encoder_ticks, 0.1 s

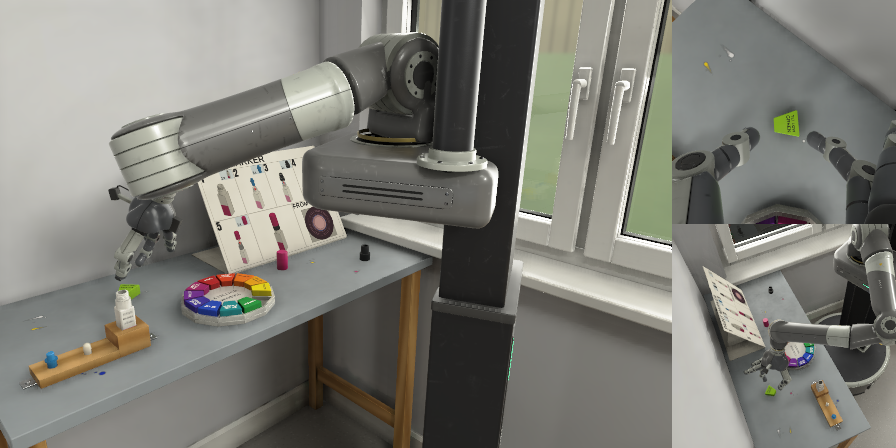R joints -53 104 -75 110 -18 -92 -141, 656 -3 86, 42 13 -90, 23 -97 -3, 58, tips 0 -42 176, 30 123 159, 0 39 178, -30 125 157. Torso joints 863. Camera -166 835 541, 35 -88 -31, -93 -37 1
1440,3233,1190,3300,1840,1006,447,58,0,-42,176,30,123,159,0,39,178,-30,125,157,863

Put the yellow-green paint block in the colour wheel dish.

1461,3234,1203,3260,1837,1041,351,58,0,-42,176,30,125,156,0,39,178,-30,125,157,863
